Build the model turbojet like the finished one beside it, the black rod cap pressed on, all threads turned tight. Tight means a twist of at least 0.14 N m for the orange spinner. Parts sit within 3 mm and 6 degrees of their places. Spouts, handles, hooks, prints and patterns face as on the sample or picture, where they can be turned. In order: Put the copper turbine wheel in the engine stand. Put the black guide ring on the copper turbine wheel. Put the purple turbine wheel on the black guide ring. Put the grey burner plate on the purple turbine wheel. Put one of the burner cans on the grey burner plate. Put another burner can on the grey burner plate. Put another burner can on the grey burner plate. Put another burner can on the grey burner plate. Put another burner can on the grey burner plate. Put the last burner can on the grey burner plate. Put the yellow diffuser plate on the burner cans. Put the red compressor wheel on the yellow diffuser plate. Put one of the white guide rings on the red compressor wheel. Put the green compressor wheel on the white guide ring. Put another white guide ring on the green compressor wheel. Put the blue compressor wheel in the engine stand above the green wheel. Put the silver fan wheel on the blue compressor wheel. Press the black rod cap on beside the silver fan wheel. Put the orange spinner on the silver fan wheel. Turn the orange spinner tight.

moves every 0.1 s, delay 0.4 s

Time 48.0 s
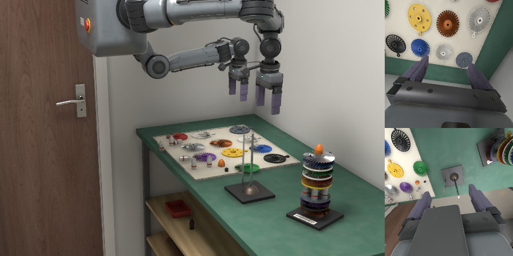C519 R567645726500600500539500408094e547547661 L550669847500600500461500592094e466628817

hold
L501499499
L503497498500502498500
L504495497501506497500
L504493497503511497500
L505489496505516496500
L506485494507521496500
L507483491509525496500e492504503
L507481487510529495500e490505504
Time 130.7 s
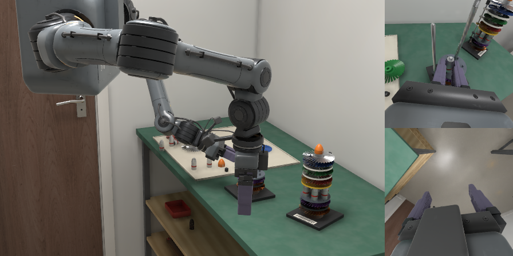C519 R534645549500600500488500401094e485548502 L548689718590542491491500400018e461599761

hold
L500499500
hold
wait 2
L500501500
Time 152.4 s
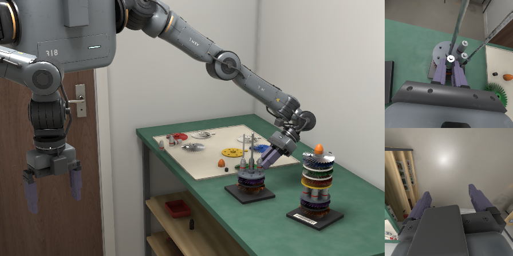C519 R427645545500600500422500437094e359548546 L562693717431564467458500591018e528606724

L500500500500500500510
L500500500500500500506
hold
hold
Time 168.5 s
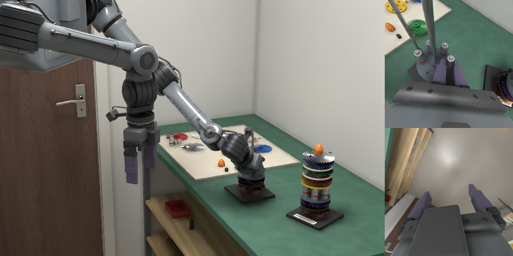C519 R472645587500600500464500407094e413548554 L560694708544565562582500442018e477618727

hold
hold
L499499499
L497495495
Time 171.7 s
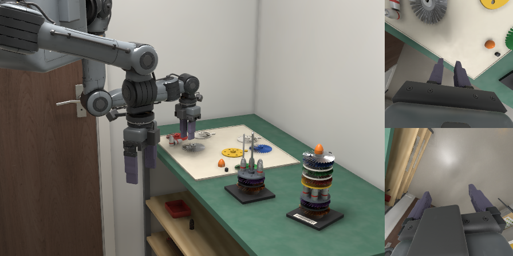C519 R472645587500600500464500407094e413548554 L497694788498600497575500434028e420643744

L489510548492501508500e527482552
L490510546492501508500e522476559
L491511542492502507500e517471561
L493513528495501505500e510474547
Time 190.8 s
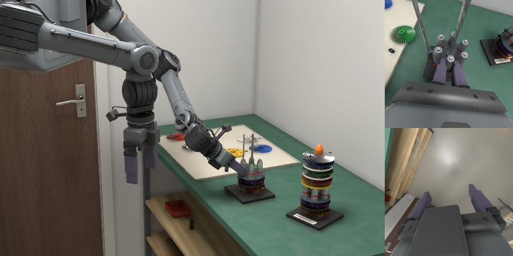C519 R472645587500600500464500407094e413548554 L546694709570564532542500409018e477617766

L490490495
L483483492
L479477491500501500509
L487470497500505500500
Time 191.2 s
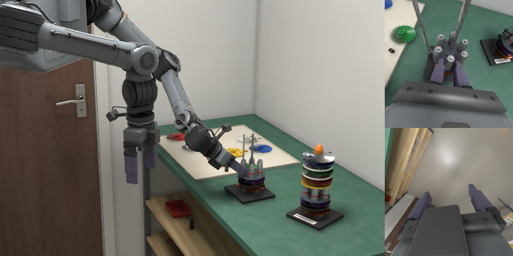C519 R472645587500600500464500407094e413548554 L546694709570564532542500409025e477617766

L499464504501509500500
L509459510501513500500
L514456513500515500500
L516457515500516500500
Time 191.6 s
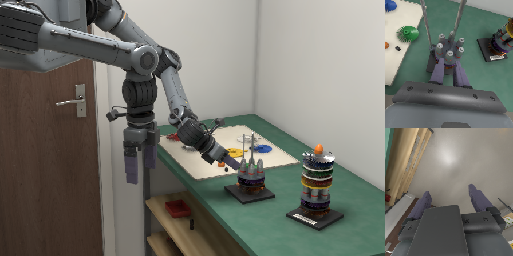C519 R472645587500600500464500407094e413548554 L539687706570564531541499409025e478615769

L515458514500516500500e473500536
L515459513500515500500e469506529
L514461513500514500500e475504521
L513468511500511500500e485501513
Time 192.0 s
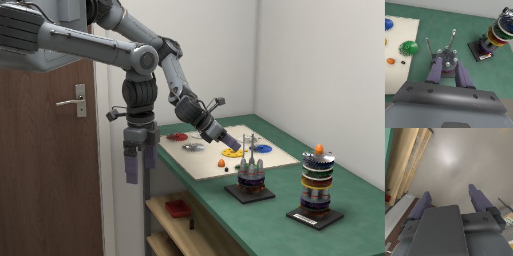C519 R472645587500600500464500407094e413548554 L541669710574564518524500403034e478607783

L508479508500507500500e491502507
L503490504500504500500
L501496501
hold
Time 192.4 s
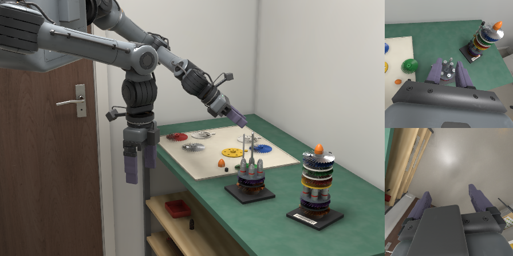C519 R472645587500600500464500407094e413548554 L547651715576564501501500400034e466608796

hold
hold
hold
B502502500
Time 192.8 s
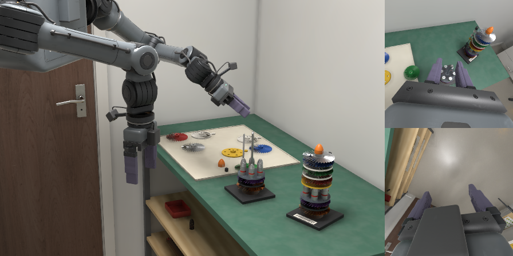C519 R472645587500600500464500407094e413548554 L549645718576564495493500400034e463608798

B508509499
B517521498
B526532497
B532540497
B534542496
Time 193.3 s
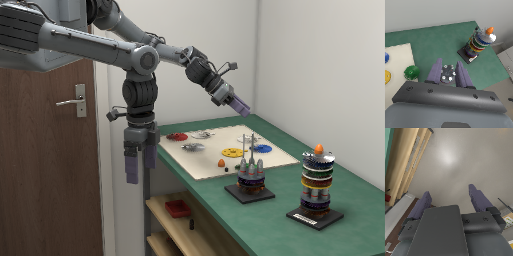C519 R472645587500600500464500407094e413548555 L550645718576565495493500400034e464608798

B533540496
B528535497
B521526498
B511514499
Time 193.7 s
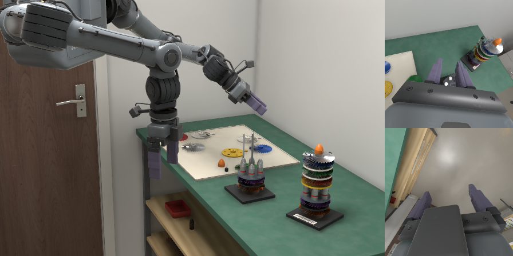C519 R488645596500600500463500407094e426548562 L567645726576564495493500400034e479608805

hold
hold
hold
hold
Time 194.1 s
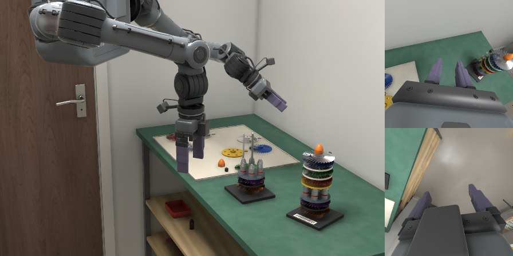C519 R503645605500600500462500407094e442548572 L583645734576564494492500400034e497608814

hold
hold
L498504505500503500500
L495509510500507500500
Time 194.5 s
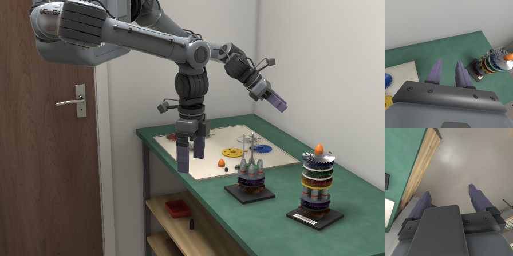C519 R503645604500600500462500407094e443548573 L583645733576564494492500400034e498608815

L491516519500511500500
L487522525500515500500
L485524529500518500500
L485524529500519500500
L485525530499519500500
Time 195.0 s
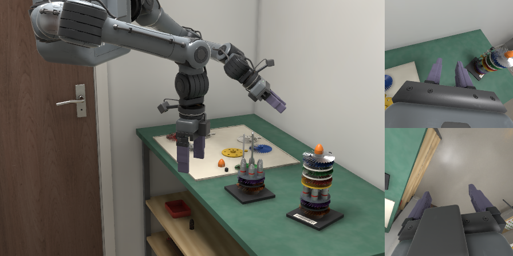C519 R503645604500600500462500407094e443548573 L582647736576565490487500401034e497605819

L484525530499519500500
L484525530500519500500
L484526530500519500500
L483526530500519500500
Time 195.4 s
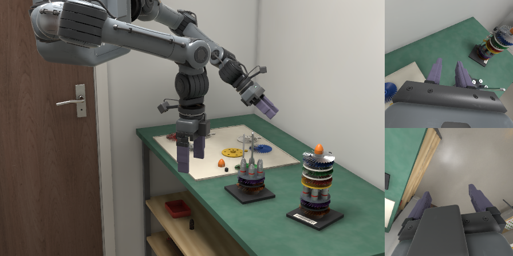C519 R503645604500600500462500407094e443548573 L576657748571565472462501407034e491587833

L483526530500519500500
L483525530500519501500
L483525530500519501500
L483525531499518500500
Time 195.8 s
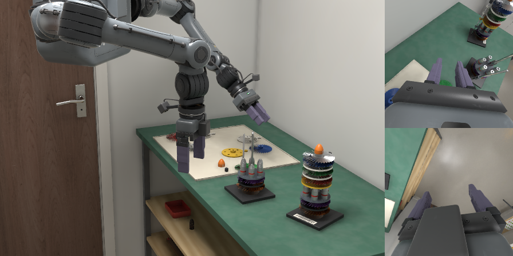C519 R503645604500600500462500407094e443548573 L569668761560564452437500422034e489574838

L482526530499518500500
L482526530500519500500
L483526531500519501500
L483525532500519501500
